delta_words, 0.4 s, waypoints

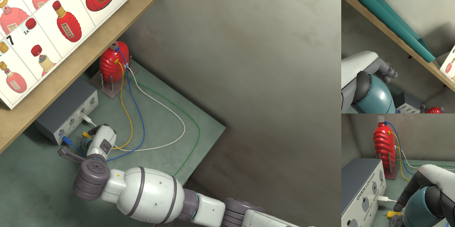R -119 1215 429, -42 83 37, 66 0 76, 1, tips 23 43 153, 25 72 155, 9 56 78. L -224 917 25, 45 27 85, 89 -11 -43, 119, tips 21 13 152, 30 -130 154, 6 -130 154. Camera 2073, 11 91 39, 99 -12 0

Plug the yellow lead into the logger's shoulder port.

R left 15 down 15 away 6 tipaway 0 close 1t501512496i502488496m500499501 L right 0t500500500
